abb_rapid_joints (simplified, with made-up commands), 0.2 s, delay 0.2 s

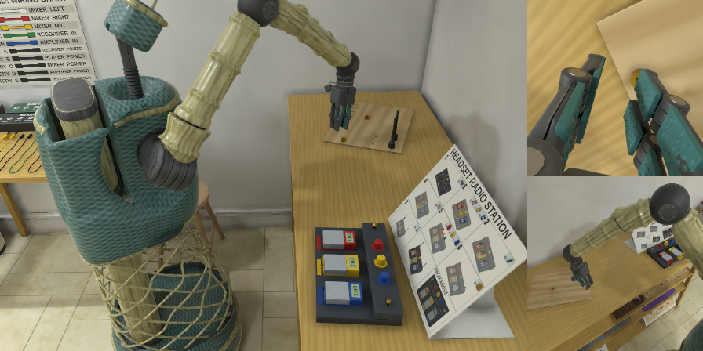R joints 143 -6 11 92 -5 -60 104, 759 -81 86, -14 -7 -99, 99 2 -14, 30. Torso joints 512. Base. Camera -113 -1327 901, 33 75 -57, 90 -43 -5
MoveAbsJ [143.1,-6.2,11.1,92.1,-4.7,-59.6,104.0], v10, fine, tool0;
g_MoveTo 30.0;
Set_torso [512.4];
Set_base [0.0,0.0,0.0];

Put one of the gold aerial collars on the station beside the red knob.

MoveAbsJ [133.8,-3.1,24.0,79.3,-18.4,-66.1,110.0], v300, fine, tool0;
